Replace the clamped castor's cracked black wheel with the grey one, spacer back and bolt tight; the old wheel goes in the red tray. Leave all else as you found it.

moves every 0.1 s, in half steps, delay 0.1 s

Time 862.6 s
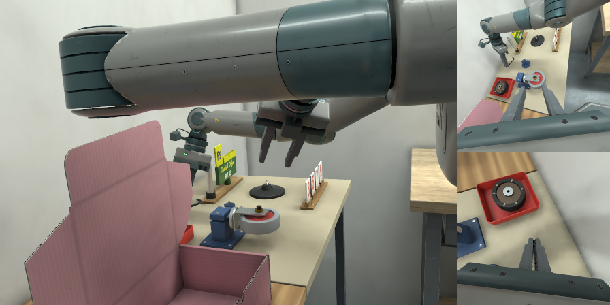C514 R451613548468592476440500580006e552554533 L516562471481575564596527497044e461505378

R512408504528500461500
R514412505529500459500
R512420504528500463500
R513432503523500470500
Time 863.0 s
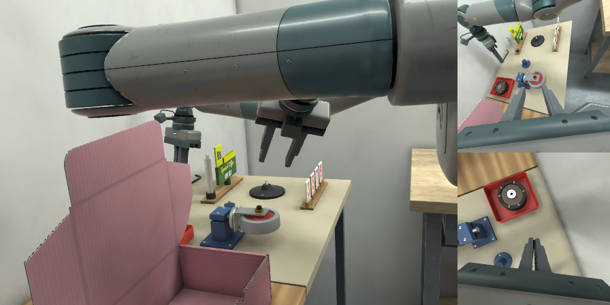C514 R452598549486598489440500580006e543542533 L516562471481575564596527497044e461505378

R512456484505498484500
R514478463486496495500
R517496438469494504500
R522500421457494510500e522540501
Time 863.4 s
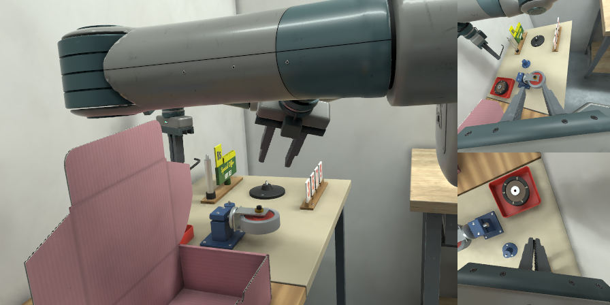C514 R454590548498600495440503580006e538535531 L516562471481575564596527497044e461505378

R527496412451496511500
R531492410449496511500e534546508
R535486408448498508500e541536516
R538484408450500507500e545528524
